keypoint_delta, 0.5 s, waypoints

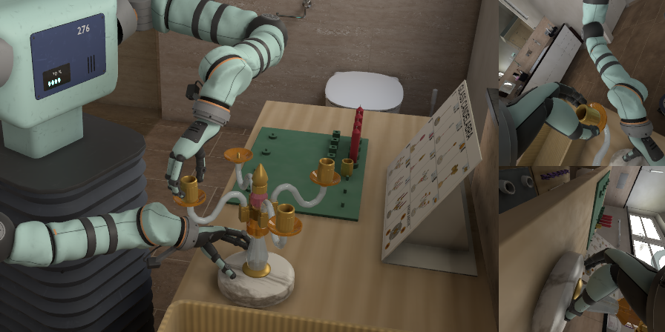R 1 783 1038, 74 59 -32, 45 -8 89, 80, tips 2 -6 103, 13 89 104, 3 85 105. L -90 573 982, 4 100 2, 57 -3 82, 44, tips 13 -11 105, 20 -67 105, 6 -68 106. Base. Camera 818, 1 48 88, 100 -2 0

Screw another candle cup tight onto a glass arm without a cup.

R501506499499500502496502494t510500501i505497501m500500500 L501500499434503499559498497t500498500i500502500m500502500 B500500500
